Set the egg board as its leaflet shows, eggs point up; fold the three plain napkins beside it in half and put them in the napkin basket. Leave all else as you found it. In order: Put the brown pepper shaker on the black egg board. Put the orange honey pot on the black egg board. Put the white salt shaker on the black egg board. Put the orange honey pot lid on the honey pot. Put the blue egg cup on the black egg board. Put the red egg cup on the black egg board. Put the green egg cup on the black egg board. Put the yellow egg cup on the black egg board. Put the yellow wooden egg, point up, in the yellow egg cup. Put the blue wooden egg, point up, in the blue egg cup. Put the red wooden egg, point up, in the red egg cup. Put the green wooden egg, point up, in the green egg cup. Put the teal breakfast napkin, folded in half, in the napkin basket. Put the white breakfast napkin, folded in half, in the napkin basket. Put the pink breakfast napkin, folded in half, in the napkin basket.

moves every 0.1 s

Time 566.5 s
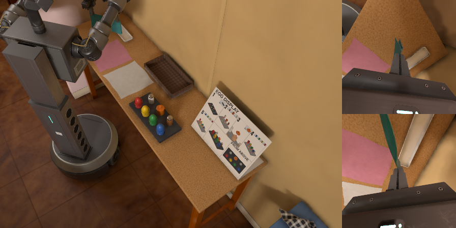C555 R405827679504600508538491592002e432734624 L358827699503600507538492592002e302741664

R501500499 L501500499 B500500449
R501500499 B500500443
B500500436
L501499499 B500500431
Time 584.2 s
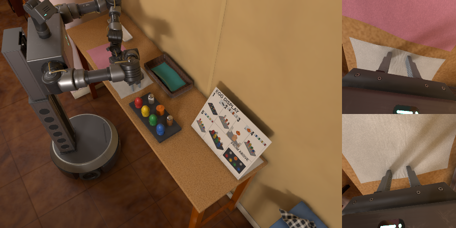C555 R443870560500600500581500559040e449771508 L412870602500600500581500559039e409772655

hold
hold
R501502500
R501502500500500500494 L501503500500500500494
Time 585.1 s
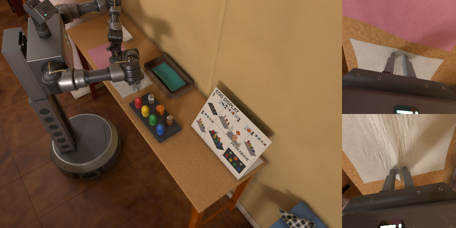C555 R443870560500600500581500559021e449771508 L412870602500600500581500559021e409772655

R500503500500500500500 L500503500
hold
R501502500500500500494 L500503500500500500493
hold
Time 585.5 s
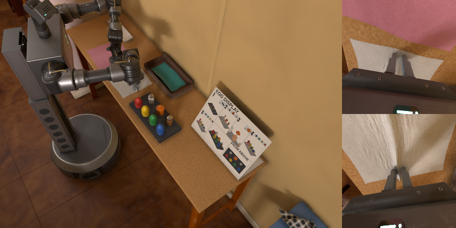C555 R442870560500600500581500559016e449771508 L412870602500600500581500559015e409772655

R501503500
hold
R501503500500500500494 L501502500500500500495
hold
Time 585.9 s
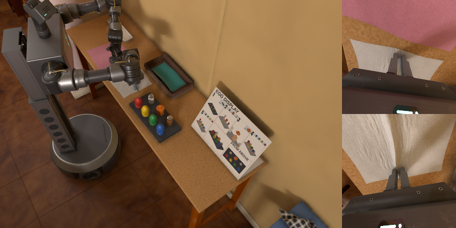C555 R443870560500600500581500559009e449771508 L412870602500600500581500559010e409772655

L501503501
R501502500
R501502500500500500495 L501503500500500500495
R501503500500500500495 L501503500500500500495
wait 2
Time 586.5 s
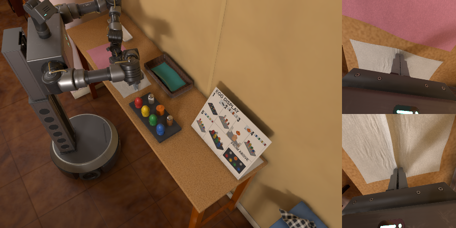C555 R443870560500600500581500559002e449771508 L412870602500600500581500559000e409772655

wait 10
R501502500
hold
R501503500
L500502500
hold
L500503501
hold
hold
hold
hold
hold
hold
R501502500
hold
R501503500
hold
hold
hold
hold
hold
hold
hold
R501502500
hold
R501503500
hold
hold
hold
hold
hold
hold
R501502500
hold
R501503500
hold
hold
hold
hold
hold
hold
L501499500
L501498500500500500520
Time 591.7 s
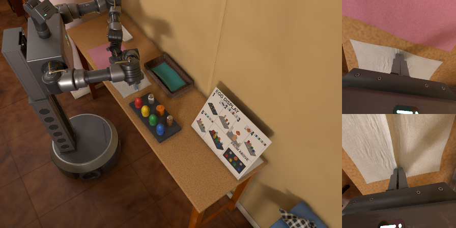C555 R443870560500600500581500559002e449771508 L412870602500600500581500559000e409772655

L501498500
L501497500500500500540
L502497500500500500539
L502499500500500500532
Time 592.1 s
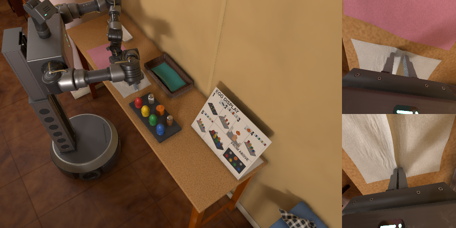C555 R443870560500600500581500559002e449771508 L412868602500600500581500559032e409771655

L502501500
L501502500
L500503500
L500504500
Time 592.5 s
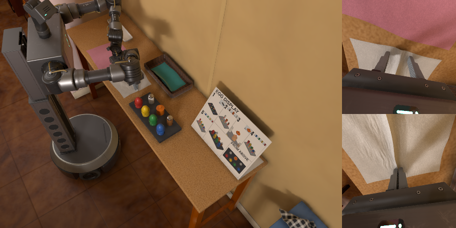C555 R443870560500600500581500559002e449771508 L413869602500600500581500559050e409771655

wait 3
L501501500
L501502500
L500503500
L500504500
hold
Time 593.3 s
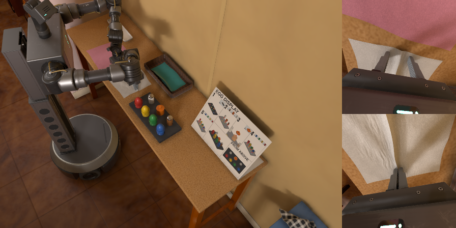C555 R443870560500600500581500559002e449771508 L413870602500600500581500559050e409772655

hold
L500503500500500500494
hold
hold
L501504501
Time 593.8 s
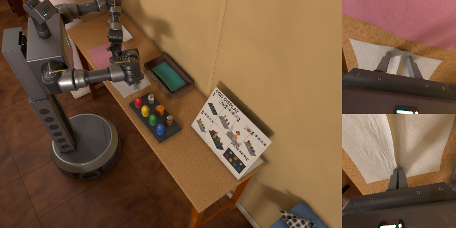C555 R443870560500600500581500559002e449771508 L413870602500600500581500559044e409772655

L501504501500500500495
L501503501
hold
hold
L501504501500500500494
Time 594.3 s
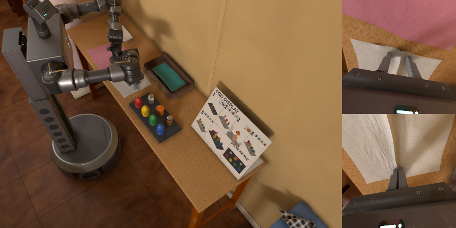C555 R443870560500600500581500559002e449771508 L413870602500600500581500559040e409772655

hold
L500503501
hold
L501503501500500500495
hold
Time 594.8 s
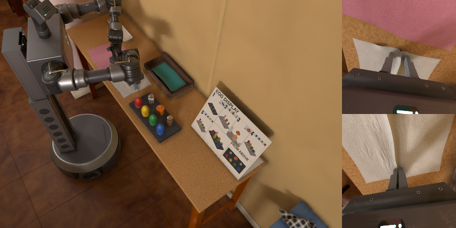C555 R443870560500600500581500559002e449771508 L413870602500600500581500559030e409772655

L500504500
hold
L501503501500500500494
hold
L501504501
hold
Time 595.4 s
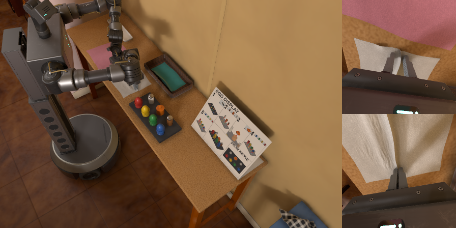C555 R443870560500600500581500559002e449771508 L413870602500600500581500559024e409772655

L501503501500499500495
hold
L501503501500500500500
hold
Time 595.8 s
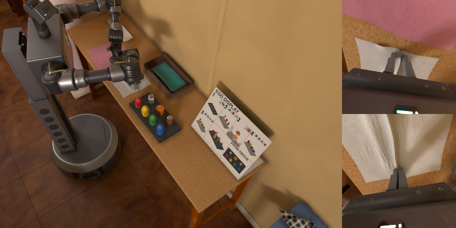C555 R443870560500600500581500559002e449771508 L413870602500600500581500559020e409772655

L500504501500500500494
hold
hold
L500503501
L500503501500500500495
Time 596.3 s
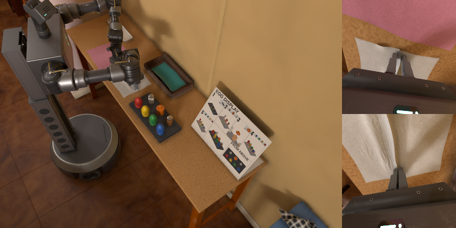C555 R443870560500600500581500559002e449771508 L413870602500600500581500559014e409772655

hold
L501504501
hold
L501503501500500500495
hold
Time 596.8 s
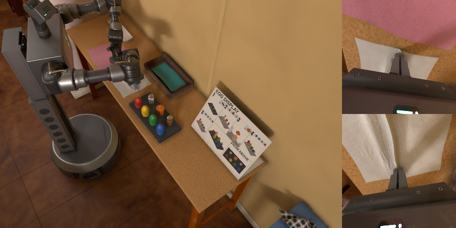C555 R443870560500600500581500559002e449771508 L413870602500600500581500559002e409772656

hold
L500504500
hold
L500503500
hold
hold
hold
hold
L500504500
hold
hold
L500503500
hold
hold
hold
hold
L500504500
hold
L500503500
hold
hold
hold
L500504500
hold
L500503500
hold
hold
hold
L500504500
hold
L500503500
hold
hold
hold
L500504500
hold
L500503500
hold
hold
hold
hold
L500504500
hold
L500503500
hold
hold
hold
L500504500
hold
L500503500
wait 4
R501500500 L500501500
R501497500500501500500 L500498500
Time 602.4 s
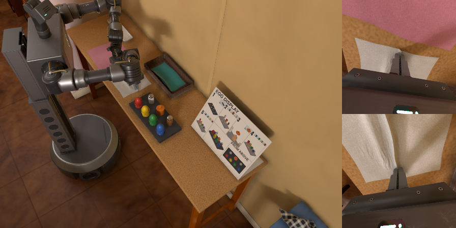C555 R443870560500600500581500559002e449771508 L413870602500600500581500559002e409772655

R500490500 L500491500500501500500
R499483500 L500484500
R499477500 L500478500500500500500
R500473500 L500473500
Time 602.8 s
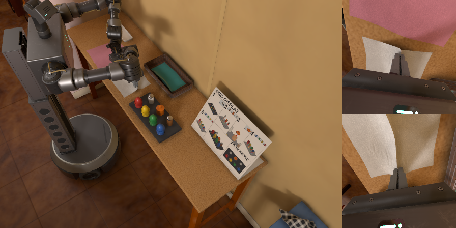C555 R443863560500600500581500558002e449767507 L413864602500600500581500558002e409767656

R500471500 L500470500
R500469500 L500468500
R500468500 L500468500
R500468500e494468498 L500469500
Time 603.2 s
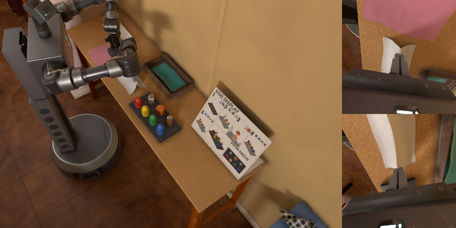C555 R443849560500600500581500558002e448758505 L413849602500600500581500558002e407757657

R502468501e491462500 L503468500
R506467501501500499500e491468497 L507467501501500499500e491465497
R512467501e493476493 L513467501e489459492
R518469501501500498500e494480493 L518469500502500498500e490466492
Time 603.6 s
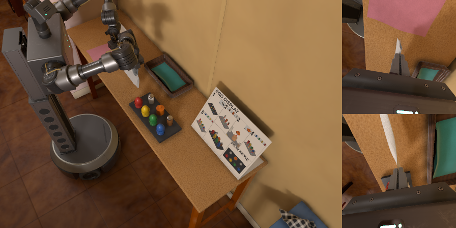C555 R446834561501600501581498558002e445744503 L417834603502600501581498558002e403742656

R522477501502500497500e495486495 L522477501502500498500e495480492
R524485502502500497500 L523485502502500497500
R525492502502500497500 L525492503502500497500
R526497502502500497500 L526497502502500497500
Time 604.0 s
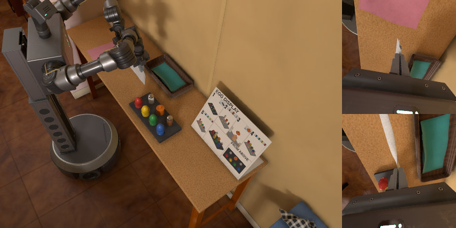C555 R457828562506600504581493558002e444740501 L427829603505600504581493558002e401736653

R528499501503500497500 L528499501503500496500
R530499501503500496500 L530499500503500496500
R532498500503500495500 L532499501503500496500
R533498501503500495500 L533499501503500496500
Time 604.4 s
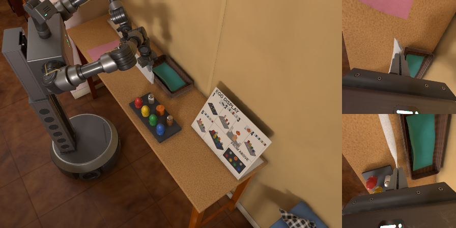C555 R470828562511599508580486558002e444741500 L440828604511599508581487558002e404737648

R534499501503500496500 L534499502503500495500
R535499502503500496500 L535499502503500495500
R536499502503501495500 L536499502503501495500
R536499502503501494500 L536499502503501495500
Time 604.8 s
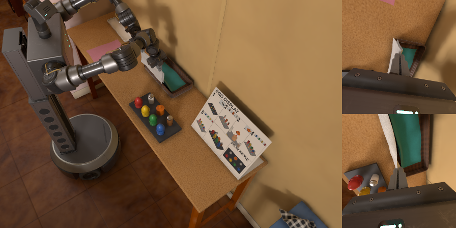C555 R483827563516598512580480557002e445744501 L454828605516598512580480557002e407738641

R535499503503500494500 L535499503504500495500
R535499504503500495500 L535499504504500494500
R534500506504500495500 L535499505503500494500
R534500508504500495500 L534499507503500494500
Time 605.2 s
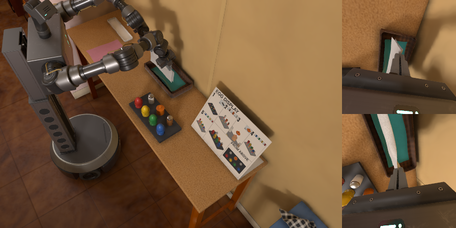C555 R498827565523596517578471556002e446748505 L469827606523596517578471555002e410741633

R533499509504500494500 L532500509504500495500
R531500510504500494500 L531500511504500495500
R532502512504500494500 L532502512504500494500
R533505514504500493500 L533505514504500493500
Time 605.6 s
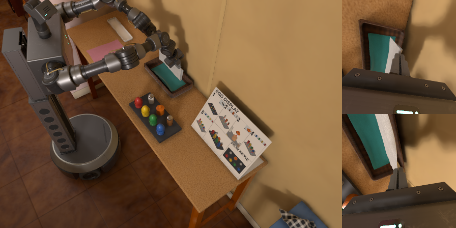C555 R514828570532592523575461554002e446753512 L485828612531592523575461553002e412745626

R529508514504500494500 L529509514504500494500
R523510513503500495500 L523511511503500495500
R514512509 L515512508
R507514504 L507513504501500498500
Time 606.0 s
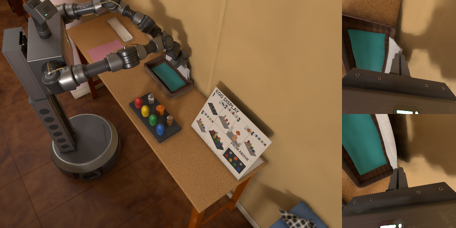C555 R522832574536589526573455552002e445761521 L493832616536590526573456552002e415752623

R503514502 L502513502
R501513501 L500514501
R500510500 L500510500
R501506500 L500506500
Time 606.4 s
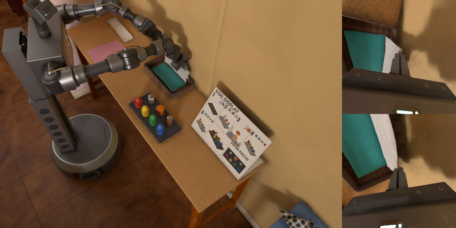C555 R523837575537589526573455552002e445766523 L494838617537589526572455552002e415755623

R500503500 L500503500
hold
hold
hold
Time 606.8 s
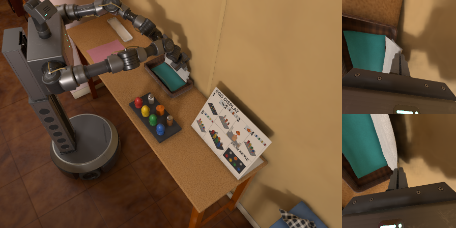C555 R523838575537589526573455552002e445766523 L494838617537589526572455552002e416756623

hold
hold
hold
hold
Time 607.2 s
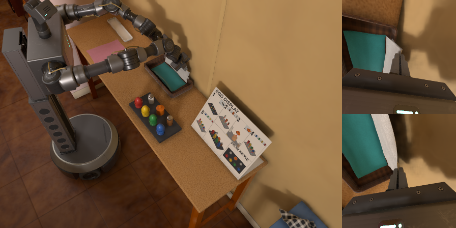C555 R523838575537589526573455552002e445766523 L494838617537589526572455552002e416756623

hold
hold
R499501500 L499501499
R498503499500501500500 L498503499500501501500
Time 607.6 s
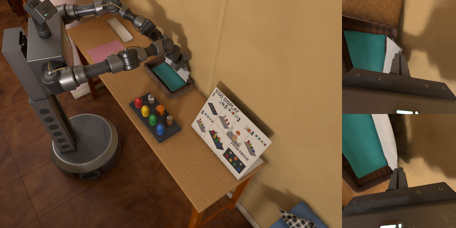C555 R523838575537589526573455552002e445766523 L494839616537589526573455552002e416756623

R497506498500501501500 L496505497
R495508497 L495507496499500501500
R492508495499500502500 L492508494498500502500
R490506493498500503500 L490507493498500503500
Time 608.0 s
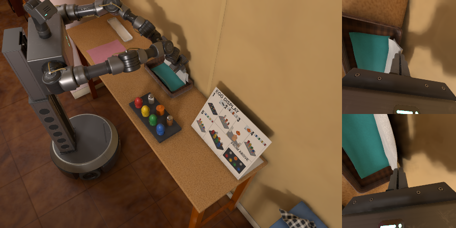C555 R521842573535590525574457552002e446767520 L491842614535591524574458552002e416757623

R488506492498500503500 L489506492498500503500
R488506492498500503500 L488506492498500503500
R489507492498500503500 L488507492498500503500
R489508492498500503500 L490507493498500503500
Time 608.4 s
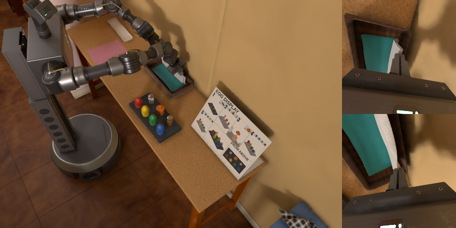C555 R516845570531592522576462553002e447766516 L486845611531593522576462553002e416757624

R489509493497499504500e501497495 L490508494498500503500
R490508493497500504500 L490509494497500504500
R490508494497500504500 L490510493497500504500
R491509494498500503500 L490510493498500503500
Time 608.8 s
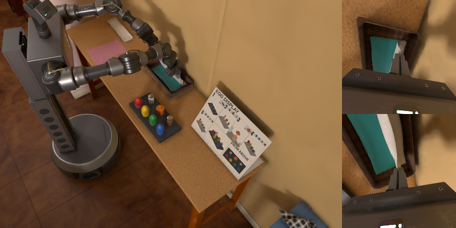C555 R512848567526595518577468555002e447765515 L482849608526595518578468555002e416759625

R491511493498500503500 L490510493498500503500
R490511492497500504500 L491509494497500504500
R490510493497500504500 L491509494497500504500
R491510495497500504500 L491510495497500504500
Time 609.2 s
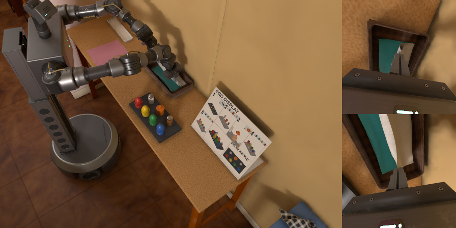C555 R508853564521597515579474556002e448767515 L478853605521597515579475556002e416761626

R491511494497500504500 L490511494497500504500
R491511494497500504500 L491511494497500504500
R492511495498500504500 L492511494497500504500
R492511495498500504500 L493512494498500504500
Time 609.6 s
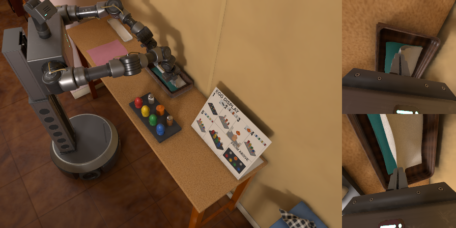C555 R504858561515598511580481557002e448769516 L475858603515598510580482557002e417764626

R493512495497500504500 L493512495498500504500
R493512496497500504500 L493512495497500504500
R494512497497500503500 L494512496497500503500
R495510497498500503500 L495511497498500503500
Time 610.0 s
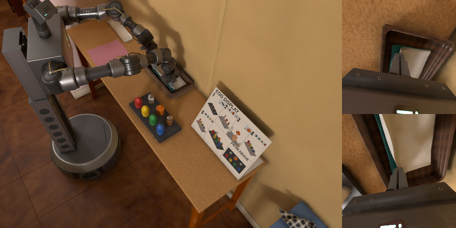C555 R501863560510599507581488557002e447773519 L472863601510599507581488557002e417768625

R496509497498500503500 L496509498498500502500
R497507497 L497507498499500502500
R498505499499500501500 L498505499
R499503499 L499503499499500501500
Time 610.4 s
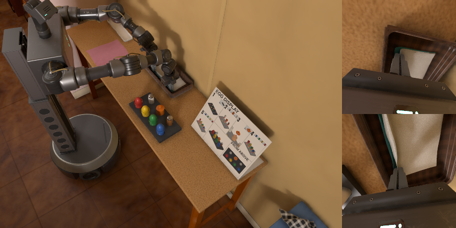C555 R501866559507600505581491557002e446776521 L471866600507600505581491557002e417771625

hold
hold
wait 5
R499500500500500500507 L499500500500500500507
R499500500500500500514 L499500500500500500514
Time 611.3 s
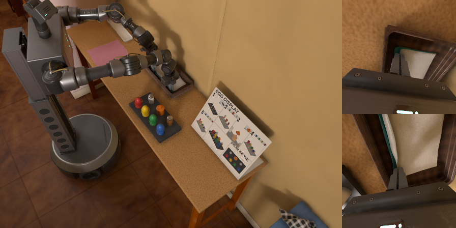C555 R500866559507600505581491557002e446776521 L471866600507600505581492557002e417771625

R500500500
hold
hold
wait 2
L500499500
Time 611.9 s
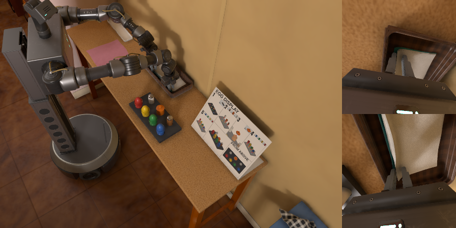C555 R500866559507600505581491557016e446776521 L471866600507600505581492557016e417771625

R500497500 L500497500
R500495500499500501500 L500495500
R499492500 L499493500500500501500
R499491500 L499491499
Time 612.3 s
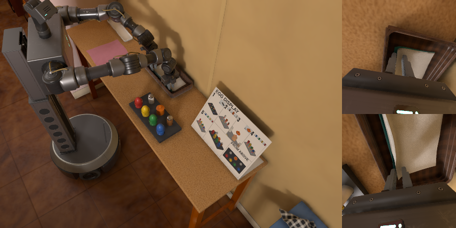C555 R500864559506600504581492558016e446775522 L471864600506600505581492557016e417770625

R499488498500500501500 L499489499499500501500
R498486498499500502504 L498486498499500501504
R498482499498500502500 L498482499499500502500
R499478500498500502510 L498478500498500503510
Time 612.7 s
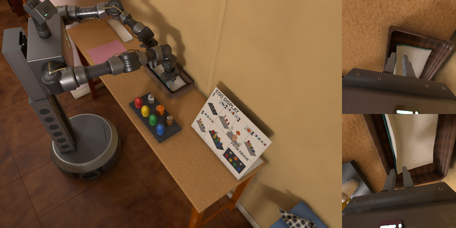C555 R500857558504600503582495558026e445771523 L470857600504600503582495558026e417766626

R500474500498500503500 L499474500498500503500
R499472500498500503506 L500472500498500503506
R499471500499500502500 L500472499
R499475499499500502504 L500474500499500501504
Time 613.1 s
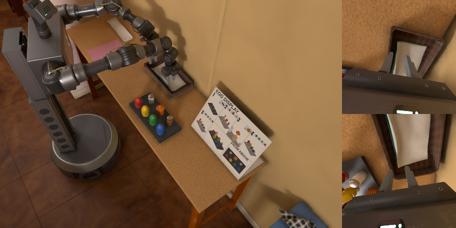C555 R500847558501600501582499558032e443766528 L470847600501600500582499558032e416759625

R500479500 L500479500
R500484500499500500504 L500484500500499501504
R500489500 L500490500
R500495500 L500495500500500500500
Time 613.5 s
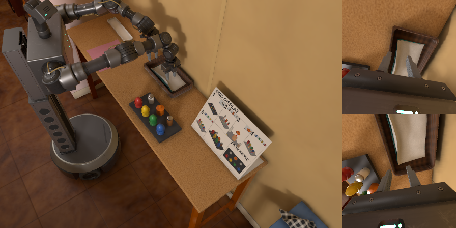C555 R499839558500600500582500558040e442762530 L470839600500600500581500558040e415754624

R500498500 L500498500
hold
hold
hold
R500500499
